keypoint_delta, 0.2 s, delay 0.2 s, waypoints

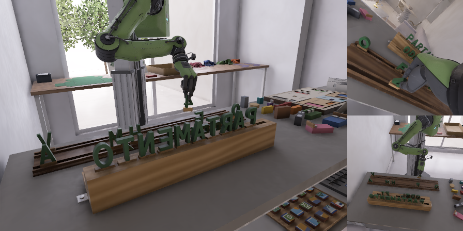R 53 208 857, -9 99 -9, 40 -5 -92, 3, tips 15 33 124, 16 57 125, 6 43 72, -10 40 64. Base. Camera 321, -1 32 95, 100 3 0

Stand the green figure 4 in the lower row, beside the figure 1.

R441495471457487465448484472t500503500i500499500m500500500r500500500 B500500500
